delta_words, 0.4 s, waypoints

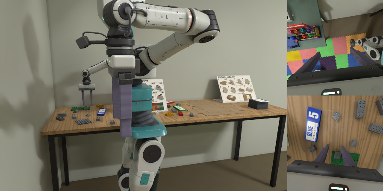R -476 409 1650, 0 100 -2, -99 0 -17, 52. L -56 166 481, 0 100 0, -25 0 97, 128. Base. Camera 1257, 0 20 98, 100 -1 0

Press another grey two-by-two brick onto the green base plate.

R right 78 down 1 near 133 tipnear 4 cw 4 tipright 1 L right 0 B500500500
